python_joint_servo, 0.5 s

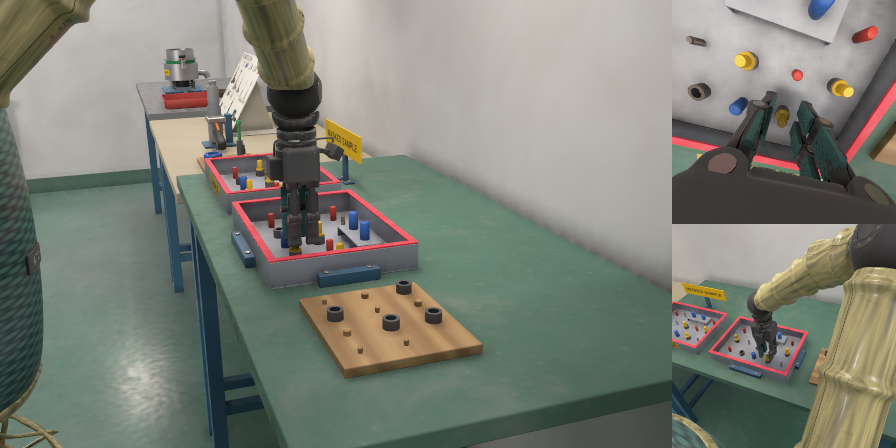R joints 136 0 51 109 -44 -50 65, 580 167 52, 0 0 -100, 15 -99 0, 30. Torso joints 483. Camera 480 -945 428, 14 94 -31, 99 -15 -2
arm.servo_j([2.381, 0.006, 0.885, 1.895, -0.774, -0.869, 1.135])
arm.gripper.move(0.030)
torso.move(0.483)

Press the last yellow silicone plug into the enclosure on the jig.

arm.servo_j([2.458, 0.111, 0.941, 1.876, -0.715, -1.020, 1.063])
torso.move(0.482)
